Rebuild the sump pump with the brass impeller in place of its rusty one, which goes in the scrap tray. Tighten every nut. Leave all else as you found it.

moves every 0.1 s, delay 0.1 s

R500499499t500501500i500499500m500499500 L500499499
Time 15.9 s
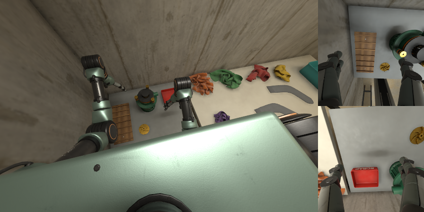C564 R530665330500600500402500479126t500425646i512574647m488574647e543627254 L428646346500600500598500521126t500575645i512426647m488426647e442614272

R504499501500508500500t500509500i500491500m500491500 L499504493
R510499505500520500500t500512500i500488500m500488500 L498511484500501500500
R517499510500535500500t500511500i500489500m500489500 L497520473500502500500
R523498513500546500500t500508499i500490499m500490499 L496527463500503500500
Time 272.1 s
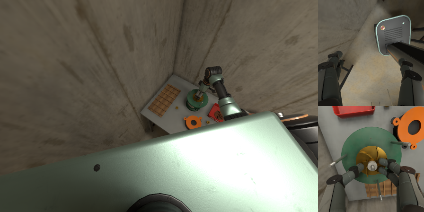C564 R581677358499600497435497424035t500473645i512526646m488526646e589616281 L432704224500600500600500494126t500575646i512426647m488426647e440597162

hold
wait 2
R500499500
R500497500
R500490499
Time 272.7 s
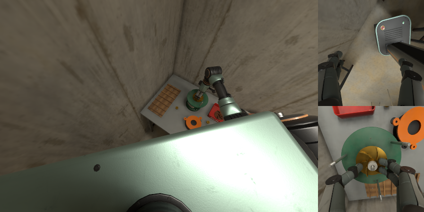C564 R581677358499600497435497424037t500471646i512526646m488526647e589616281 L432704224500600500600500494126t500575646i512426647m488426647e440597162

R500480499t500501500
R499474499
R499474498t500502500
R497478493500499500500
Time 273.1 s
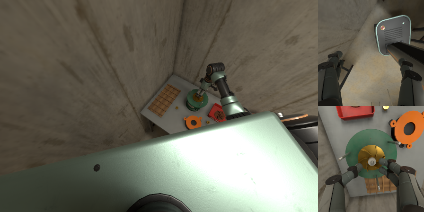C564 R581668357499600497435497424036t500472646i512526646m488526647e592615281 L432704224500600500600500494126t500575646i512426647m488426647e440597162

R493482484500498500500
R487485472500496500500
R482485460500495500500
R478489451500494500500
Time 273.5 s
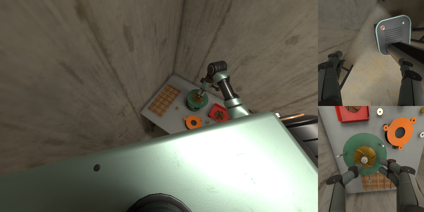C564 R577662350500600497438498422036t500473646i512526646m488526647e595615276 L432704224500600500600500494126t500575646i512426647m488426647e440597162

R475497445500494500500
R474509443500494501500
R475521447500494501500
R477531451500493501500
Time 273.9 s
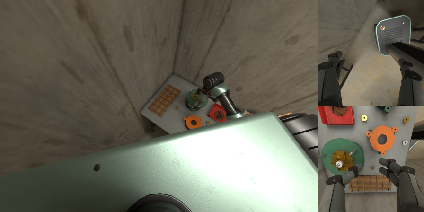C564 R567663328500600498445498417035t500473646i512526646m488526647e598617260 L432704224500600500600500494126t500575646i512426647m488426647e440597162

R479538456501493500500
R481543459501494500500
R482547459500494500500
R483546460500493500500
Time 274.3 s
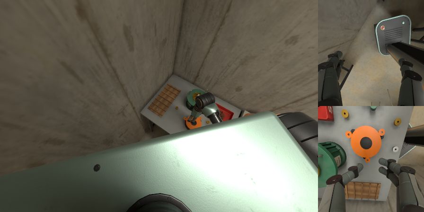C564 R557682309500600499454499411035t500473646i512526646m488526647e582622234 L432704224500600500600500494126t500575646i512426647m488426647e440597162

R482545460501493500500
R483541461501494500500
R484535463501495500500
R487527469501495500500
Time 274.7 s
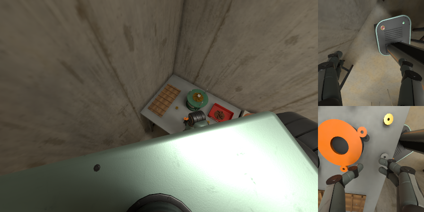C564 R551697295500600500461500408035t500473646i512526646m488526647e571621222 L432704224500600500600500494126t500575646i512426647m488426647e441597162

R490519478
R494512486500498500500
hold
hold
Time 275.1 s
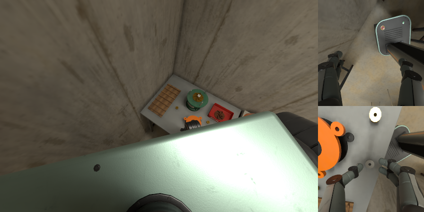C564 R547704286500600501465500406035t500473646i512526646m488526647e563619213 L432704224500600500600500494126t500575646i512426647m488426647e441597162

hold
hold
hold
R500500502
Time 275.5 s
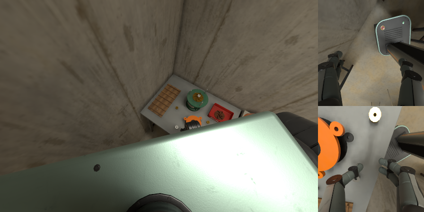C564 R547704286500600500465500406035t500473646i512526646m488526647e563619213 L432704224500600500600500494126t500575646i512426647m488426647e440597162

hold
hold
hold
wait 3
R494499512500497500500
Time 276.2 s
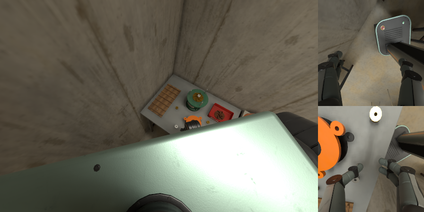C564 R547704287500600500465500406035t500473646i512526646m488526647e563619214 L432704224500600500600500494126t500575646i512426647m488426647e440597162

R488498525500494500500
R481498536500491500500
R479498541500490500500
R481500536500491500500
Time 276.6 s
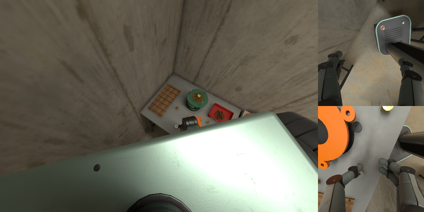C564 R542704297500600501474500403035t500473646i512526646m488526647e556624225 L432704224500600500600500494126t500575646i512426647m488426647e440597162

R487502526500494500500
R493502513500497500500
hold
hold
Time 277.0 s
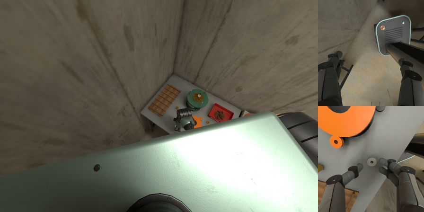C564 R537704306500600500481500402035t500473646i512526646m488526647e553626231 L432704224500600500600500494126t500575646i512426647m488426647e441597162

hold
hold
hold
hold
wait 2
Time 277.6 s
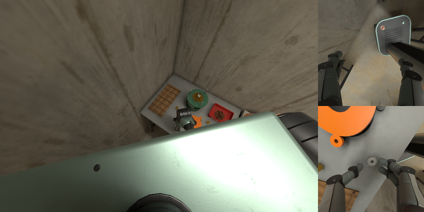C564 R537704306500600500481500402035t500473646i512526646m488526647e553626231 L432704224500600500600500494126t500575646i512426647m488426647e441597162

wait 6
R499510499
R498519499500499500500
R498521500
R499517501
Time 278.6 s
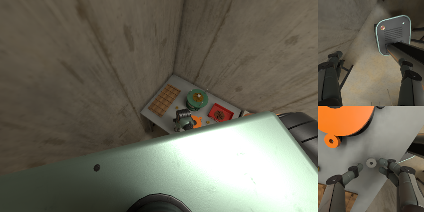C564 R537709306500600500482500402035t500473646i512526646m488526647e553626233 L432704224500600500600500494126t500575646i512426647m488426647e441597162

R501510500
R501504500
hold
hold
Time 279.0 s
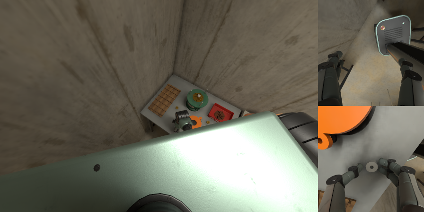C564 R537713306500600500482500402035t500473646i512526646m488526646e553626234 L432704224500600500600500494126t500575646i512426647m488426647e441597162

Rt500505500i500496500m500496500
Rt500512500i500489500m500488500
Rt500512500i500489500
Rt500505498i500497499m500497499
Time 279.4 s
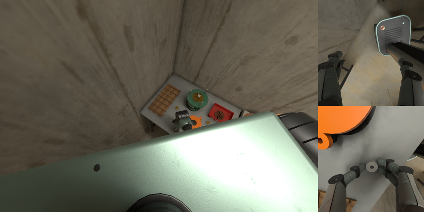C564 R537713306500600501482501402021t500481646i512519647m488518647e553626234 L432704224500600500600500494126t500575646i512426647m488426647e441597162

Rt500514494i500490496m500492496
Rt500523488i500483493m500484493
R500498500t500525487i500480492m500481492
R501490501t500524488i500480492m500481492
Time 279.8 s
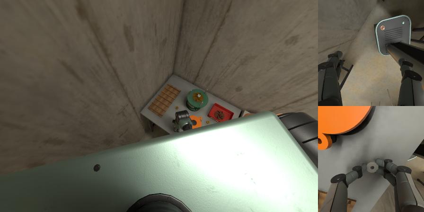C564 R537713306500600500482500402016t500484644i512518646m488517645e553626233 L432704224500600500600500494126t500575646i512426647m488426647e441597162

R502480502t500523489
R509472508500499500500m500480492
R516466515500498500500
R522459522500497500500
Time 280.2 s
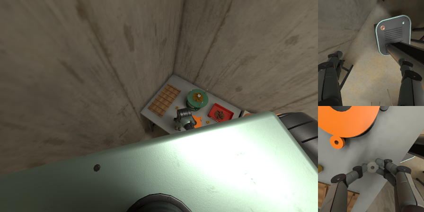C564 R540703309500600501483501401016t500484644i512517646m488517645e557626233 L432704224500600500600500494126t500575646i512426647m488426647e441597162

R525452526500497500500
R525449527499497500500
R524448528499497500500
R524448530500497500500
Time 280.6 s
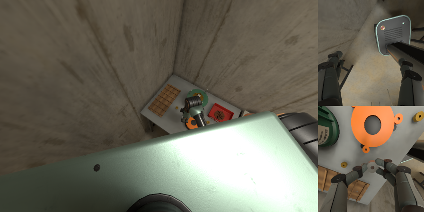C564 R550682320500600500487500401016t500484644i512517646m488517645e570627243 L432704224500600500600500494126t500575646i512426647m488426647e440597162

R524451530500497500500
R526455534500497500500
R529459540500496500500
R532472543499496500500
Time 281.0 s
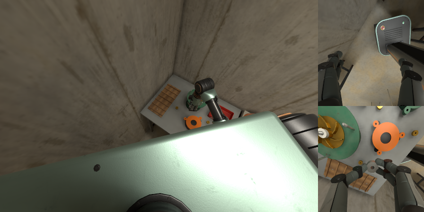C564 R560666331500600501491501400016t500484644i512517646m488517645e583624255 L432704224500600500600500494126t500575646i512426647m488426647e440597162

R535482546500497500500
R536495545500497500500
R533503540
R527508532500498500500
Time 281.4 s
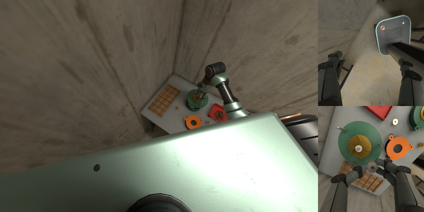C564 R576660351499600500496500400016t500484644i512517646m488517645e595615275 L432704224500600500600500494126t500575646i512426647m488426647e440597162

R520509522501498500500
R510511511
R504513503
R499514499
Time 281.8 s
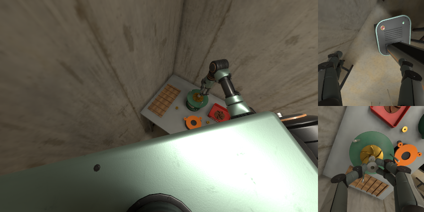C564 R581665357499600500498500400016t500484644i512517646m488517645e594614279 L432704224500600500600500494126t500575646i512426647m488426647e440597162

R499513498
R499508499
hold
hold
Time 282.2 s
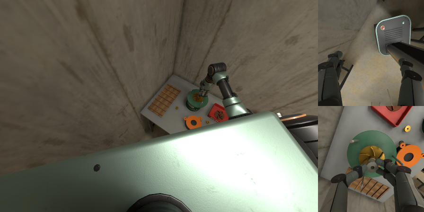C564 R581669357499600500498500400016t500484644i512517646m488517645e593615279 L432704224500600500600500494126t500575646i512426647m488426647e440597162

hold
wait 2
R499498498
hold
hold
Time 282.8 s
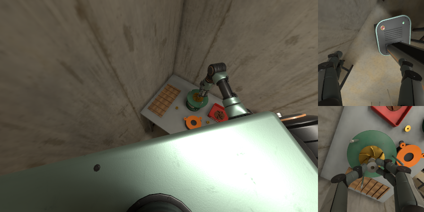C564 R581669357499600500498500400016t500484644i512517646m488517645e593615278 L432704224500600500600500494126t500575646i512426647m488426647e440597162

Rt500522490i500480492
hold
hold
hold
hold
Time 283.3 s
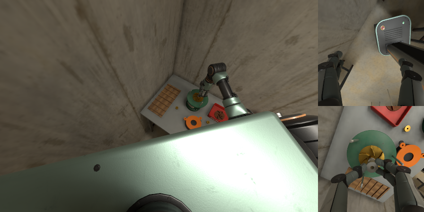C564 R581669357499600500498500400016t500484644i512517645m488516645e593615278 L432704224500600500600500494126t500575646i512426647m488426647e440597162

hold
R499501500
R498503500
R498505500
R499505500
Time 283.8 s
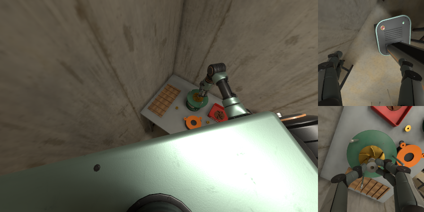C564 R581670357499600500498500400016t500484644i512517645m488516645e592615278 L432704224500600500600500494126t500575646i512426647m488426647e440597162

R500506499
R500505499500501500500
R500504499500506500500
R500501500500513500500
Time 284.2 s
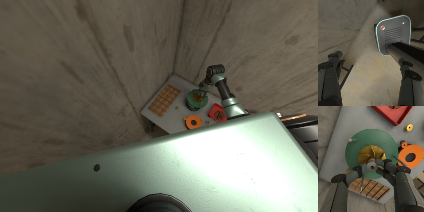C564 R581673357499600500497500400016t500483644i512516645m488517645e591616278 L432704224500600500600500494126t500575646i512426647m488426647e440597162

R501499499500524499500
R501499499500536500500
R501499499500548500500
R501499498500555500500
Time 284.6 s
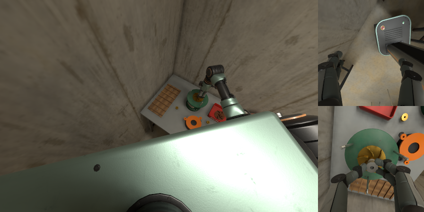C564 R581673357500600500466500406016t500483645i512516645m488516645e592616278 L432704224500600500600500494126t500575646i512426647m488426647e440597162

R501499498500560499500
R501499498500559500500
R500499498500561500500
R500500497500560500500
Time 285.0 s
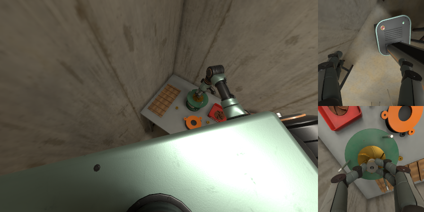C564 R581673357500600500409500459016t500483645i512516645m488517645e592616278 L432704224500600500600500494126t500575646i512426647m488426647e440597162

R500499497500559499500
R499499497500560499500
R499499498500561500500
R498499498500561500500
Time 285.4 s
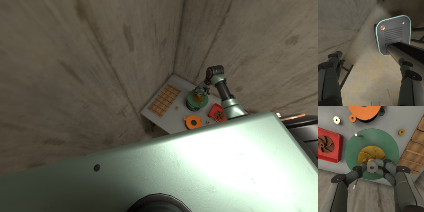C564 R581673356501600500408501539016t500483645i512516645m488517645e592616277 L432704224500600500600500494126t500575646i512426647m488426647e440597162

R498499498500559500500
R498499498500560500500
R498499499500560500500
R498499499500559500500
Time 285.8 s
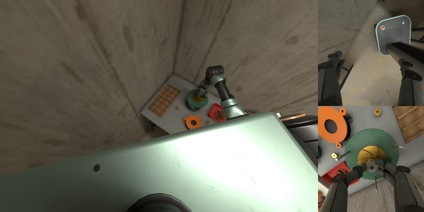C564 R580673356500600500469500595016t500483645i512516645m488517645e591616277 L432704224500600500600500494126t500575646i512426647m488426647e440597162

R498499500500559500500
R498500500500559500500
R498499500500560500500
R499499501500560500500
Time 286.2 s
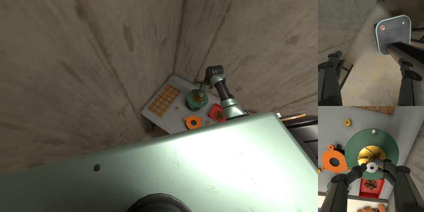C564 R580673356500600500558500581016t500483645i512516645m488517645e591616278 L432704224500600500600500494126t500575646i512426647m488426647e440597162

R499500501500560500500
R499499501500559500500
R500499501500560500500
R500499501500561500500
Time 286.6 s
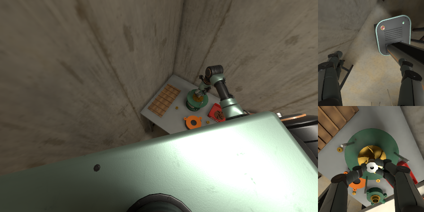C564 R580673357500600500599500511016t500483645i512516645m488516645e591616279 L432704224500600500600500494126t500575646i512426647m488426647e440597162

R500499501500561500500
R501499501500559500500
R501499501500550500500
R501499500500540500500
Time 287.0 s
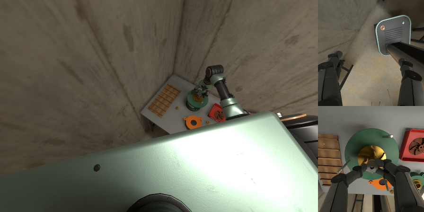C564 R580673357499600500575500434016t500483645i512516645m488516645e591616279 L432704224500600500600500494126t500575646i512426647m488426647e440597162

R500499500500522500500
R500499500500509500500
hold
hold
